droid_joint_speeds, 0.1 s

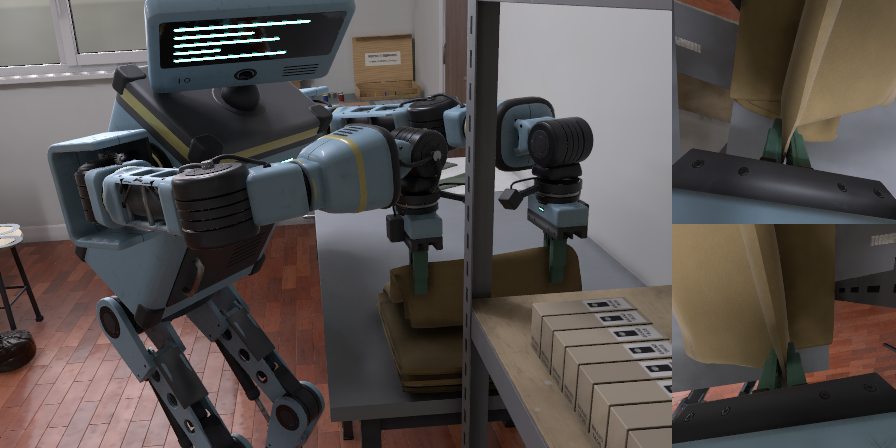R joints 130 18 -90 89 95 -93 28, 530 -47 134, 3 -3 -100, 70 -72 4, 8. L joints 130 3 -96 34 100 -91 -105, 691 96 133, 3 -3 -100, -69 73 -4, 7. Torso joints 328. Base. Camera 994 -859 570, -57 75 -34, 81 59 -5

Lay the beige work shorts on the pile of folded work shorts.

[-0.04, 0.03, -0.09, 0.02, -0.15, 0.04, -0.02, 0.94, -0.09, -0.03, 0.04, -0.05, -0.04, 0.17, -0.01, 1.00, 0.000, 0.000, 0.000, 0.00]
